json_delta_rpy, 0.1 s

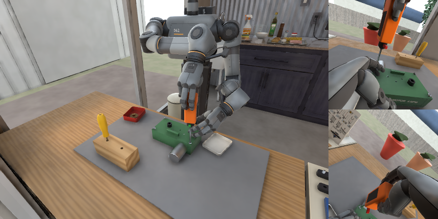R 643 187 253, 0 1 -100, 100 -8 0, 36, tips 9 19 123, 26 69 124, 6 74 124, -14 43 56. L 550 179 85, 8 -79 -61, -100 -9 -1, 80, tips 17 1 124, 28 -95 125, 6 -95 125, -13 -40 66. Camera 1143 325 548, -76 -38 -53, -42 91 -4

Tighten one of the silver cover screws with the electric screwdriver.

{"right": {"position": {"x": -0.1, "y": -0.2, "z": 2.5}, "rotation": {"roll": -0.2, "pitch": -0.1, "yaw": 0.4}, "grip": 0.22}, "left": {"grip": 0.82}}
